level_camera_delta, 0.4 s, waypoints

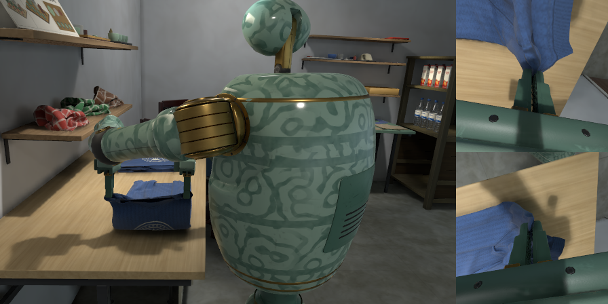R -116 443 1078, 0 98 -17, 5 -17 -98, 5. L -365 442 1056, 1 99 -16, 6 -16 -98, 4. Base. Camera 1397, 1 26 97, 100 -5 0

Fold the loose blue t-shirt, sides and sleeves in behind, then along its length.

R498476526496499500495 L500476526495500500503 B500500500
